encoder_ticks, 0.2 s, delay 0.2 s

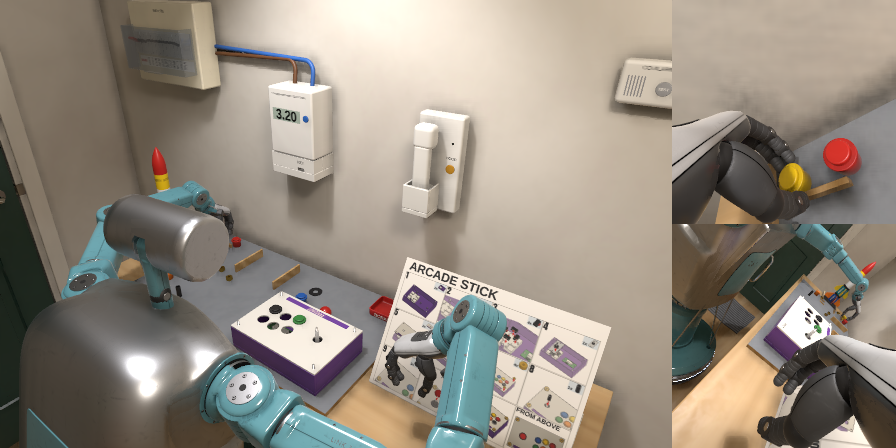R joints 124 93 -85 108 131 -96 -61, 381 -391 144, 0 0 -100, 6 100 0, 38, tips 16 20 124, 24 73 125, 7 73 125. L joints 115 53 -106 55 85 -51 24, 704 508 39, 0 0 -100, -95 -30 0, 34, tips 15 -22 124, 24 -71 125, 6 -71 125. Torso joints 151. Base. Camera -244 -684 842, 71 53 -46, 59 -81 -1
3460,3102,1078,3276,3541,958,1351,38,16,20,124,24,73,125,7,73,125,3361,2656,840,2677,3018,1466,2318,34,15,-22,124,24,-71,125,6,-71,125,151,0,0,2048

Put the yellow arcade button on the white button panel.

3459,3102,1078,3276,3541,958,1350,37,16,21,124,24,72,125,7,73,125,3361,2656,840,2678,3018,1466,2318,14,15,-32,123,23,-66,125,6,-65,124,151,0,0,2048
